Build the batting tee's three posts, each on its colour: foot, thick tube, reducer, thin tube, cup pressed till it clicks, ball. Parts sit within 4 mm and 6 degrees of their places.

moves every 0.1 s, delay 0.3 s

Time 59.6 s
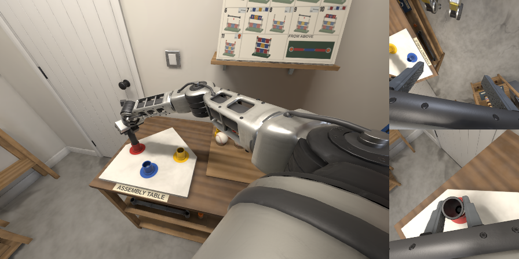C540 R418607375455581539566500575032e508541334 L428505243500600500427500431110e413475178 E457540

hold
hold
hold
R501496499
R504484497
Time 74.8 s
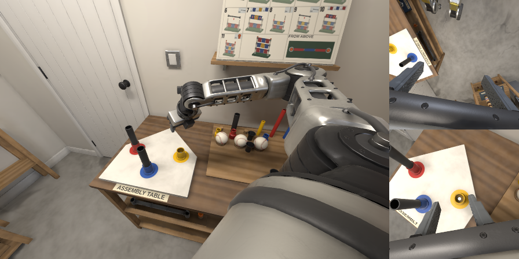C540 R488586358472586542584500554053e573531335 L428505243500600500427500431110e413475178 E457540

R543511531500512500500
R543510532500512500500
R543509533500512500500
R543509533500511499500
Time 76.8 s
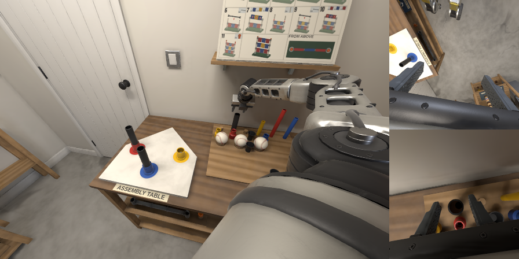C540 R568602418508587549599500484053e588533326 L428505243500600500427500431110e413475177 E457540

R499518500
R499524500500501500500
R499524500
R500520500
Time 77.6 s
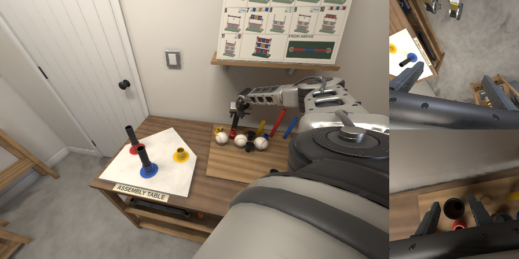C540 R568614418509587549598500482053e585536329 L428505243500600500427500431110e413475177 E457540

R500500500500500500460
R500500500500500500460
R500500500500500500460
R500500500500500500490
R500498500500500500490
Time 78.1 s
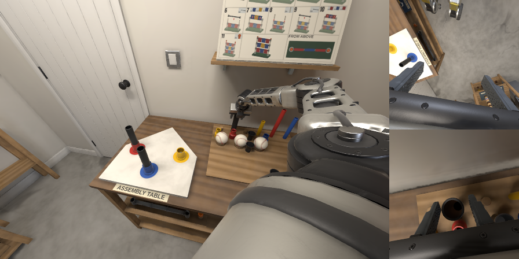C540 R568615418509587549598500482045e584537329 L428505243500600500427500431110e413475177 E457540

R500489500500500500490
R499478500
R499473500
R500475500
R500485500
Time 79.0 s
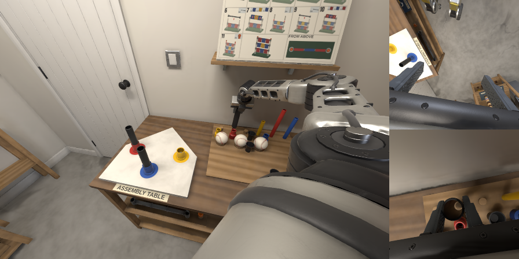C540 R568604418509587549598500482033e588534327 L428505243500600500427500431110e413475178 E457540

R472495505
R460494507
R456494507500499499500
R457495505500497500500
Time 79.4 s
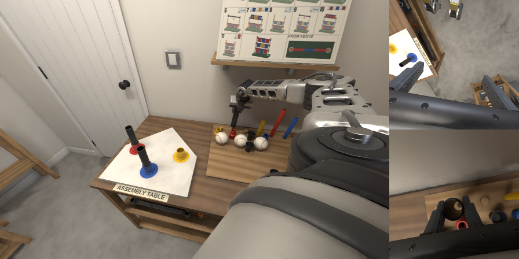C540 R564603419509587549598500482033e587534327 L428505243500600500427500431110e413475178 E457540

R461496500500494500500
R459497494500491500500
R455497489500489500500
R458497483500490500500e495495503
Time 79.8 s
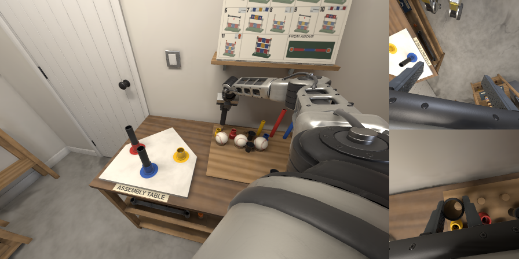C540 R546601421508587549599500485033e578536333 L428505243500600500427500431110e413475177 E457540

R463497476500490500500e501494500
R465497469500489501500
R464497463500488501500
R463496461500488500500
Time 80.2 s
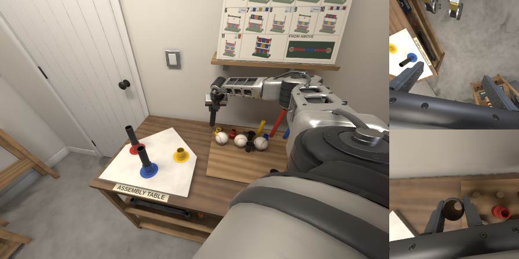C540 R529600415501586550600499500033e575536335 L428505243500600500427500431110e413475177 E457540

R463496460500488500500
R464497460499487500500
R465497459499487500500
R465496459500488500500
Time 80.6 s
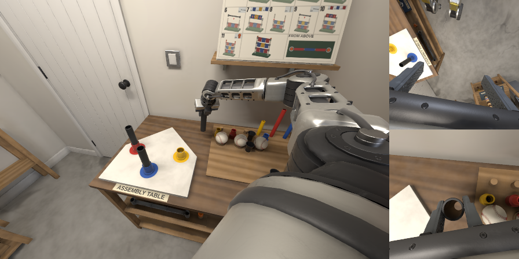C540 R513598399492586550599500517033e577534334 L428504243500600500427500431110e413475178 E457540

R464495459500488500500
R464496460499488500500
R467497461499488500500e487499506
R472498467500490500500e487498506
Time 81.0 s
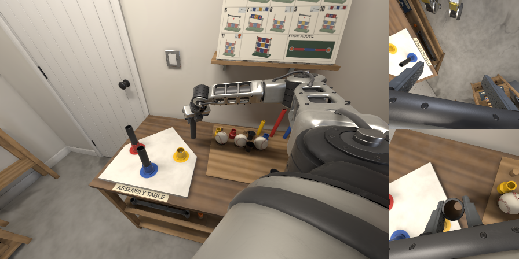C540 R498596382483586548594499535033e576535334 L428504243500600500427500431110e413475178 E457540

R479499475500493500500
R487505484500496500500
R493509492500497500500
R498508497
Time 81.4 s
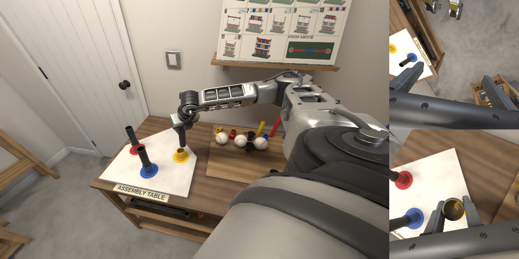C540 R485596367476586544587499549033e570535337 L427505243500600500427500431110e413475177 E457540

hold
hold
hold
R501501500
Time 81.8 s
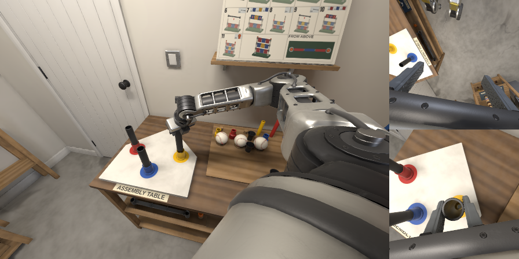C540 R482598363474586543585499552033e567537338 L428505243500600500427500431110e413475177 E457540

R502503499499500501500
R502504498
R501504499
R500505500
R500505500
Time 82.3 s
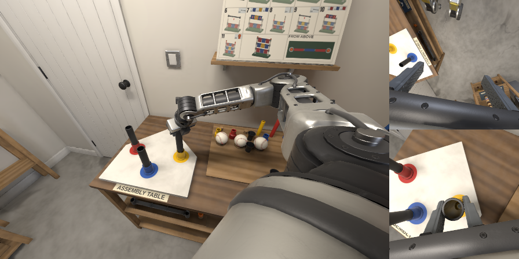C540 R483599363474587542585500552033e568537337 L428505243500600500427500431110e413475177 E457540

R500505500
R500505500
R500505500
R500505500
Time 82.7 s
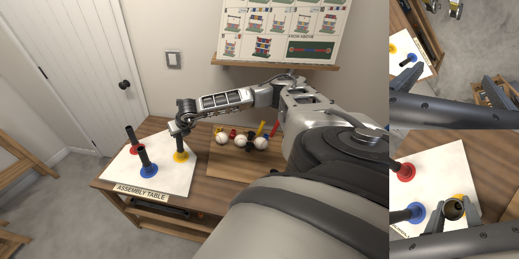C540 R483601363474587542585500552033e568537337 L428505243500600500427500431110e413475177 E457540

R499505500
R499505500
R499505500
R500505500
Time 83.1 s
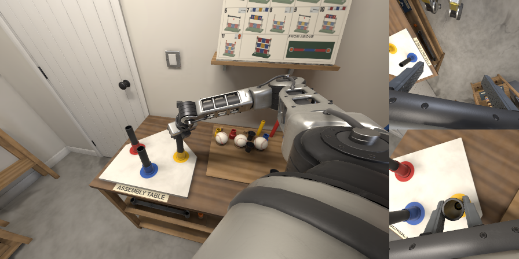C540 R483604363474587542585501552033e568538337 L428505243500600500427500431110e413475177 E457540

R500505500
R500505500
R500505500
R500505500
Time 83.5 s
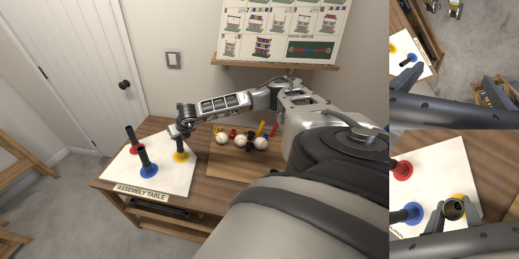C540 R483606363474587542585500552033e567539337 L428505243500600500427500431110e413475177 E457540

R500504500
hold
hold
R500500500
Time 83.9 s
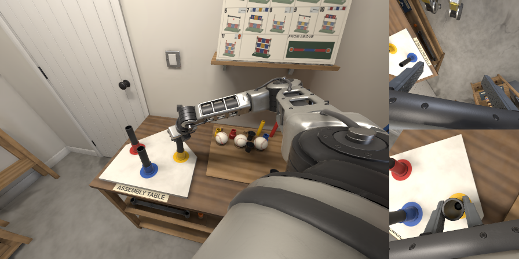C540 R483608363474587542585500552033e567540338 L428505243500600500427500431110e413475178 E457540

hold
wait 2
R500501500500500500520
hold
hold
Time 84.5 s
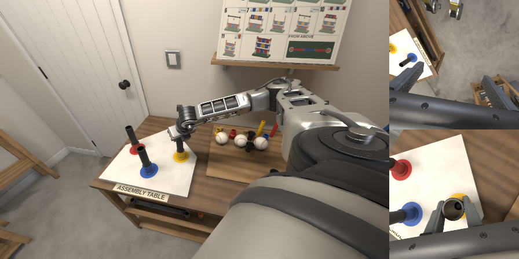C540 R483607363474587542585500552033e567540337 L427505243500600500427500431110e413475177 E457540

hold
R500499500
R501489498
R503477495500500500497
R504472494
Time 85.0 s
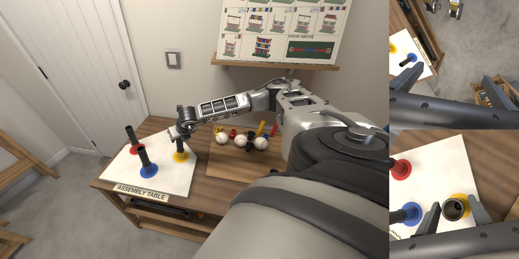C540 R483608363474587542585500552053e567540337 L428505243500600500427500431110e413475177 E457540

R504473495500501500500
R507472501500503500500
R512471506500506500500
R525472514500509500500
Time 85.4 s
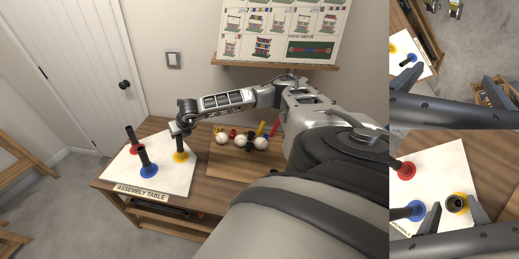C540 R484597361474587543585500552050e570537337 L428505243500600500427500431110e413475178 E457540

R537477520500511500500
R545490524500512500500
R547504525500511500500
R547514526500511500500
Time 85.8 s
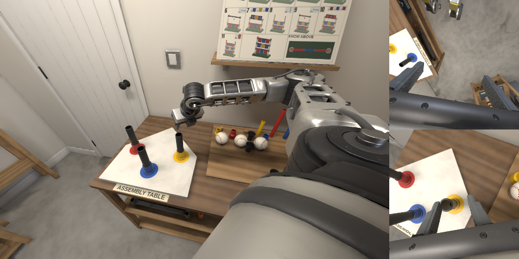C540 R494586366479586546591500541050e578533333 L428505243500600500427500431110e413475178 E457540

R547520525500511499500
R546524525500511499500
R545525524500511500500
R544526524500511500500
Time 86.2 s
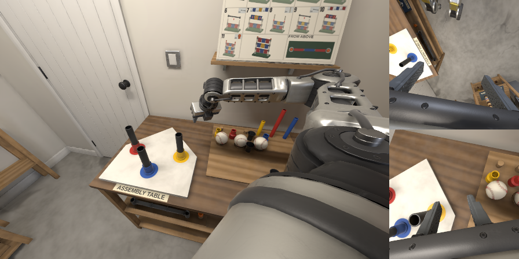C540 R512589376486587548596501528050e587532327 L428505243500600500427500431110e413475177 E457540

R543527523500511500500
R543527523500510500500
R543527523500510500500
R543528523500511500500
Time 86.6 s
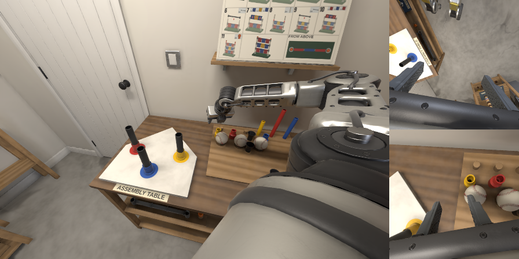C540 R531600386494587549599500512050e593532322 L428505243500600500427500431110e413475177 E457540

R542528523500511500500
R540526521500510499500
R535524519501508500500
R525520513501506500500
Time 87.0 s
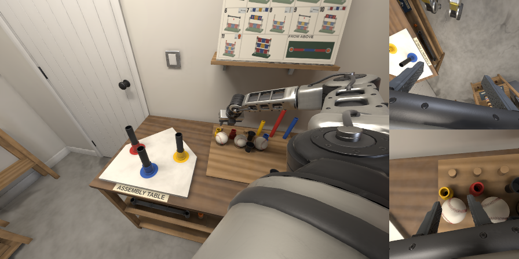C540 R552613397502587549600501494050e593532322 L428505243500600500427500431110e413475177 E457540

R514516507500504500500
R506509503
hold
hold
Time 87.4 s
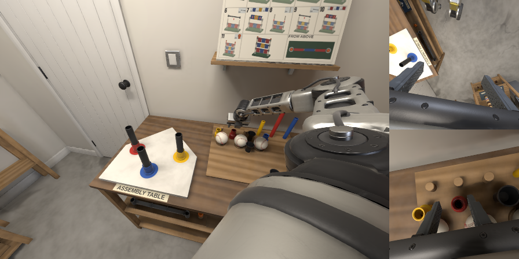C540 R563622403507587549599501485050e590535324 L428505243500600500427500431110e413475177 E457540

R499500500
R499501500
R499508500
R500517500500500499500
R500520501
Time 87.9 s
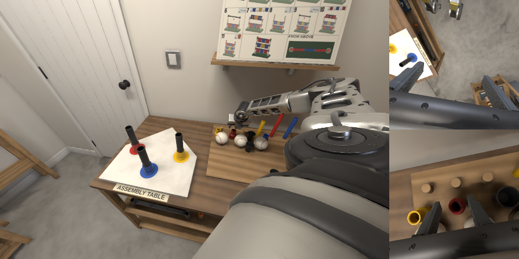C540 R563623404507587549599500484050e590535325 L428505243500600500427500431110e413475177 E457540

R500517501
R501510500501500500500
hold
hold
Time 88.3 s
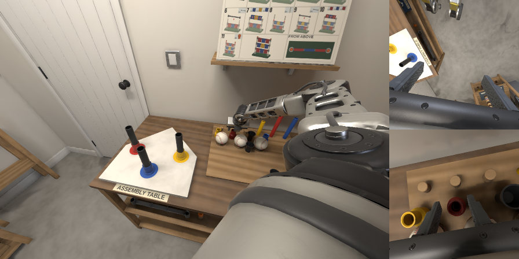C540 R563629404508587549599500484050e587538326 L428505243500600500427500431110e413475177 E457540

R500500500500500500460
R500500500500500500460
R500500500500500500460
R500500500500500500490
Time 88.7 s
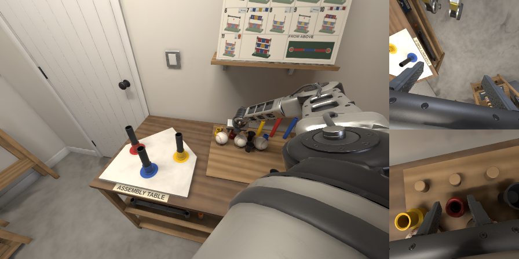C540 R563631404508586550599500484050e586539327 L428505243500600500427500431110e413475177 E457540

R500499500500500500490
R500494500500500500490
R500487500
R500480500
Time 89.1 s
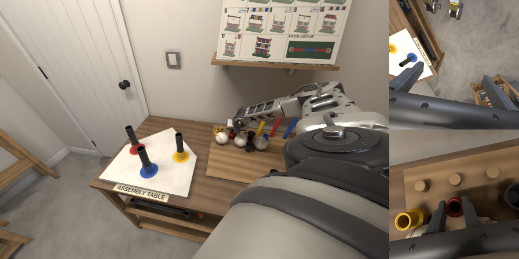C540 R563631404508586550599500484028e586539327 L428505243500600500427500431110e413475177 E457540

R500476500
R500478500
R500482500
R499489500
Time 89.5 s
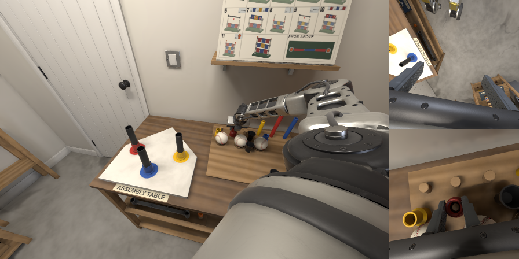C540 R563624404508586550599500485028e590536325 L428505243500600500427500431110e413475177 E457540

hold
hold
hold
R497487500
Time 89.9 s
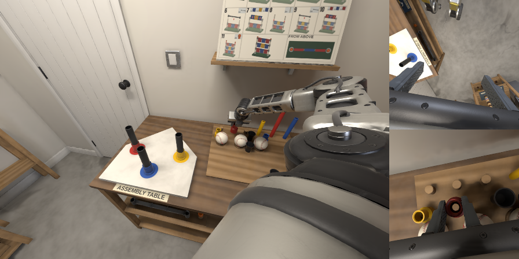C540 R563619403508586550599500484028e591534323 L428505243500600500427500431110e413475177 E457540

R492474499500498500500
R481472498500496500500
R469478496500494500500
R456482495500491500500
R449481494500490500500
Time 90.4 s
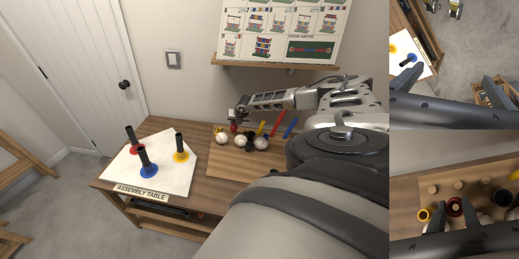C540 R561612403507586550599500486028e593532322 L428505243500600500427500431110e413475177 E457540

R447481493500489500500
R447481493500489500500
R447482493499489500500
R447481493500489500500
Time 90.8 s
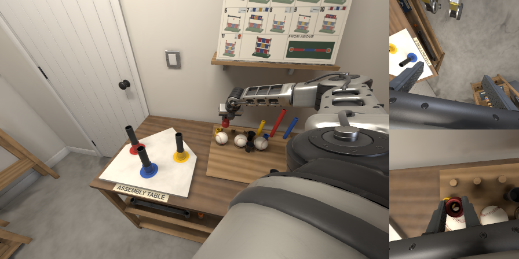C540 R542603401501586550600500499028e589534325 L428505243500600500427500431110e413475177 E457540

R447482492500489500500e478501515
R447482492500489500500
R448482492500490500500
R449485492500490500500
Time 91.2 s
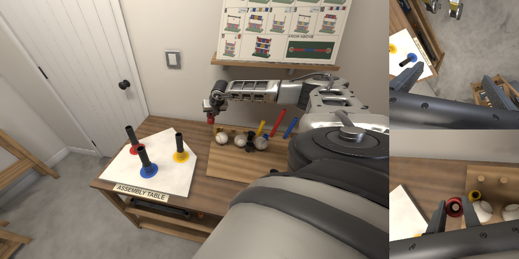C540 R522597398494587550599500514028e583535329 L428505243500600500427500431110e413475177 E457540

R447489491500489501500
R446494489500489501500
R445496488500489500500
R445496488500489500500
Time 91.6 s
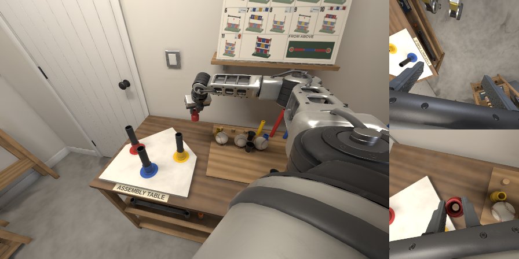C540 R500589394486587548596499529028e572536336 L428505243500600500427500431110e413475177 E457540

R445496487500489500500
R445496487500490500500e460499505
R445497487500490501500e458499503
R445497487500489501500e458500500
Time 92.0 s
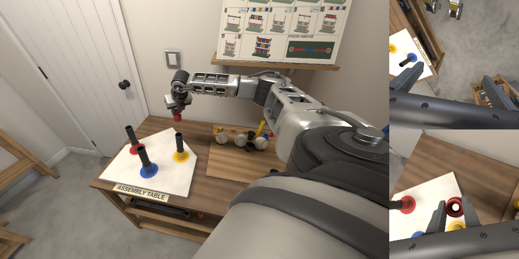C540 R473587389477587544589500546028e552538341 L428505243500600500427500431110e413475177 E457540

R446497487500489500500e457501497
R445496487501489500500e455500494
R445497487501489500500e453499491
R447496487500490501500
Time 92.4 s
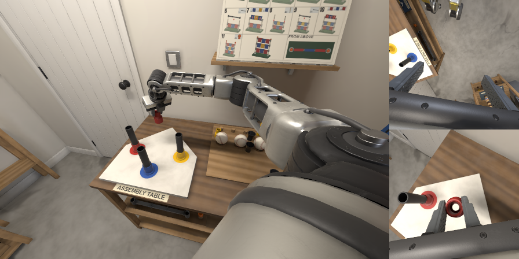C540 R453586384471587541582500558028e538538342 L428505243500600500427500431110e413475177 E457540

R455497489500491501500
R464499491500493500500
R477505495500495500500
R488510497
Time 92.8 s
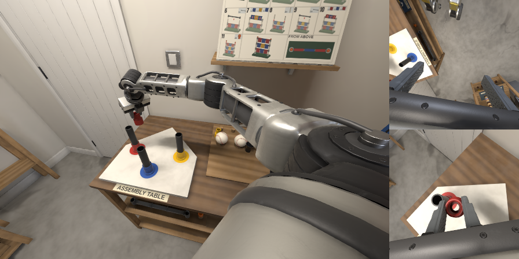C540 R430584378465587536572500570028e518537338 L427505243500600500427500431110e413475177 E457540

R496509499
hold
hold
hold
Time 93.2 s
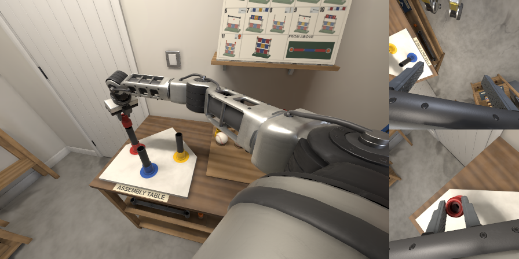C540 R419586376463587533566500575028e508538333 L428505243500600500427500431110e413475178 E457540

R501500500
R502502500
R502504499
R501505499
R500505500
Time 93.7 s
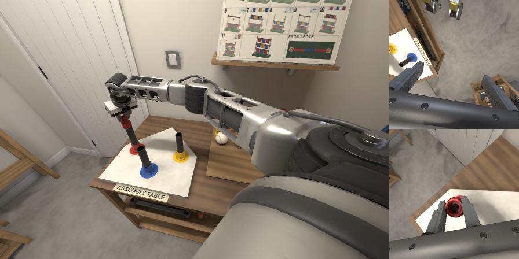C540 R418587375462587533566500575028e507539333 L428505243500600500427500431110e413475177 E457540

R500505500
R500505500
R500505500
R500506500
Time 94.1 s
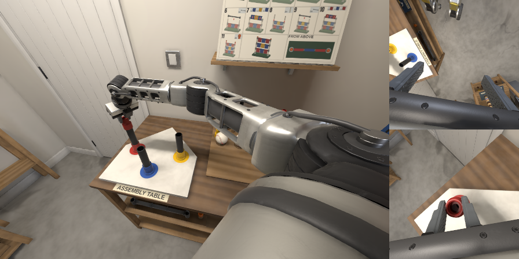C540 R419589375463587533566500575028e508540333 L428505243500600500427500431110e413475177 E457540

R500506500
R500506500
R500505500
R500505500
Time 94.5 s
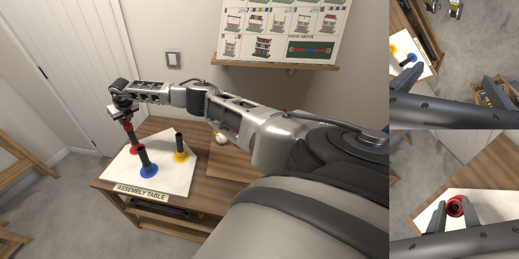C540 R419591375463587533566500575028e508541333 L428505243500600500427500431110e413475177 E457540

R500505500
R500505500
R500505500
R500505500
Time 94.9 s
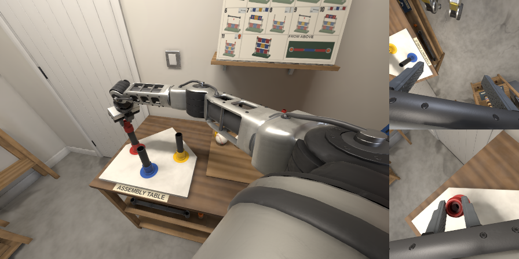C540 R419594375463587533566500575028e507542333 L428505243500600500427500431110e413475177 E457540

hold
hold
hold
R501502500500500500521
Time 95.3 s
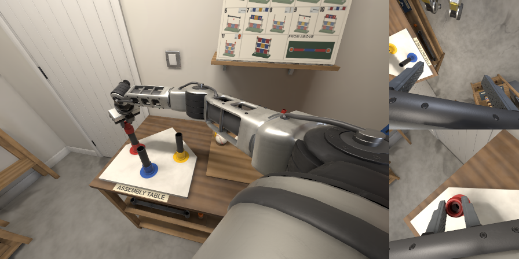C540 R419596375462586533566500575028e507543333 L428505243500600500427500431110e413475178 E457540

hold
hold
hold
R500497499
R502487498
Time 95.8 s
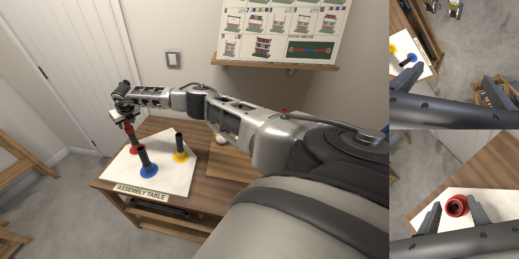C540 R419596375462586533566500575049e508543333 L428505243500600500427500431110e413475177 E457540

R504477497
R506476497
R510481498500502500500
R524490500500506499500
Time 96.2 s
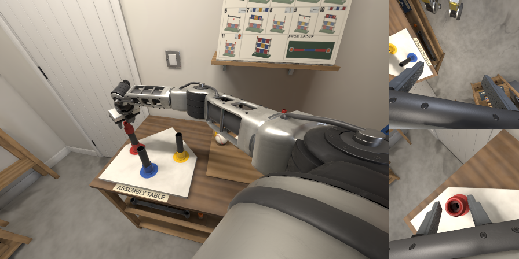C540 R419594375462586533566500575049e508542333 L428505243500600500427500431110e413475177 E457540

R538497501499509499500
R549501501499511499500
R554502500499513499500
R556502500499514499500
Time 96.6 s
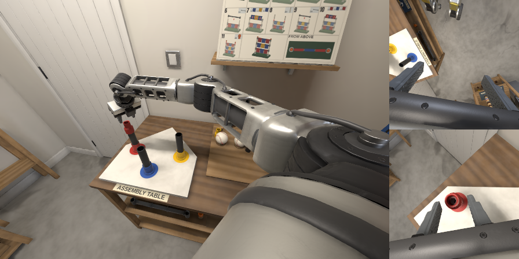C540 R427586374465587536570499571049e519538338 L428505243500600500427500431110e413475177 E457540

R556502500498514499500
R556502500498514499500
R556502500498514499500
R556501500498514499500
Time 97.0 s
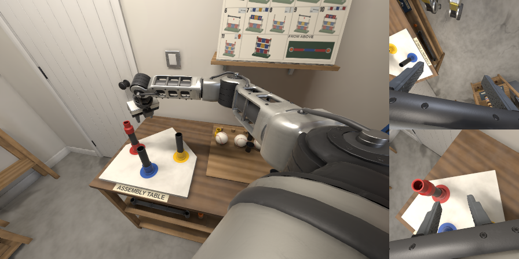C540 R447586374471587540581500559049e534538341 L428505243500600500427500431110e413475177 E457540

R556501501499514499500
R556502501499514499500e543493491
R556502500498513499500
R556501500498514499500
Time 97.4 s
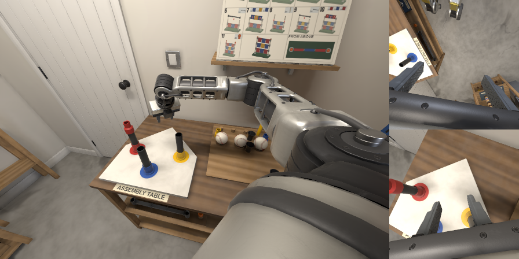C540 R471587374481588543591500541049e553538341 L427505243500600500427500431110e413475177 E457540

R556501500498514500500
R556502500499514500500
R556502500499513499500
R554502501499513499500
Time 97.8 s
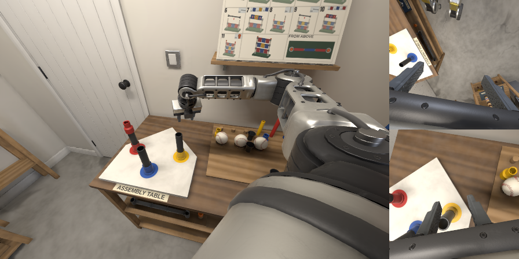C540 R495587374490589544598500522049e571535336 L427505243500600500427500431110e413475177 E457540

R553502502498513500500
R548505503498512500500
R545508505499512500500
R546513508499513500500
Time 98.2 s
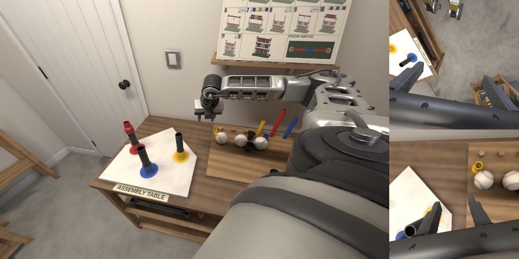C540 R521588375500590544600500499049e590531325 L428505243500600500427500431110e413475177 E457540

R549517511499513500500
R550520511499513500500
R550520511499514500500
R550520510498514500500
